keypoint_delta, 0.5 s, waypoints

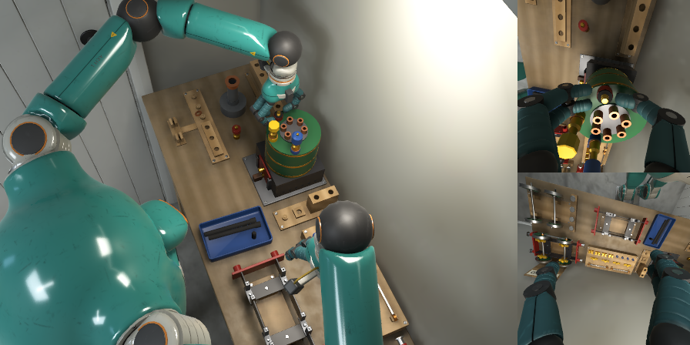R 124 873 273, 1 100 0, -61 1 80, 126, tips 0 -75 146, 12 74 147, -12 74 147. L 67 1077 757, -1 100 0, 87 1 49, 29, tips 0 23 130, 12 -23 131, -12 -23 131. Base. Camera 1277, 2 87 48, 100 -2 0

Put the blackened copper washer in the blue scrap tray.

R500500500499501500499500500i500500500m500500500 L500499500488501492511501506t500497500i500510500m500510500
